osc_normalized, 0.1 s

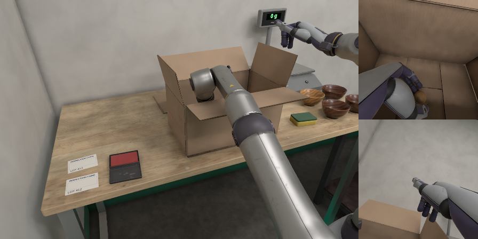R 459 -291 1254, 80 6 -60, 57 -40 72, 0, tips 71 105 88, 24 55 108, 6 56 113, -12 51 107. L 603 -182 958, -43 -51 -75, -88 4 47, 40, tips 17 -22 137, 25 -79 138, 5 -79 138, -11 -31 88. Camera 75 493 1462, 66 -56 -51, -67 -75 -4

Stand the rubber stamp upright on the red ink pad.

[0.000, 0.000, 0.000, 0.000, 0.000, 0.000, 1.00, 0.000, 0.000, 0.000, 0.000, 0.000, 0.000, 0.000, 0.000, 0.000, 0.000, 0.000, 0.000, 0.000, 0.000, 0.000, 0.000, 0.000, 0.000, 0.38, 0.000, -0.008, 0.000, -0.001, 0.010, 0.000, 0.000, 0.010, 0.000, 0.000, 0.000, 0.000]
